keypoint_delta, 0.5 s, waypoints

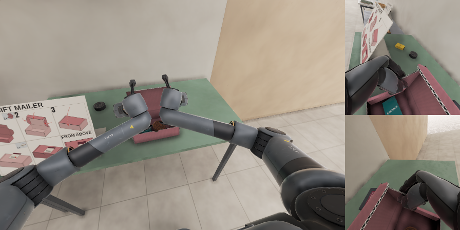R 3 439 570, -43 65 62, 90 22 39, 0, tips 17 40 122, 24 53 124, 6 56 122, -14 43 56. L -219 447 513, 10 67 74, 97 -23 8, 0, tips 17 -39 123, 24 -53 124, 6 -54 123, -14 -43 56. Base. Camera 615, 0 70 72, 100 0 0

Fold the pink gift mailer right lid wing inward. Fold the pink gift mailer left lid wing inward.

R474532438494469522493467524t505513495i499490496m500498500r500500500 L475532444508467521499468524t503483493i499507497m500508496r500500500
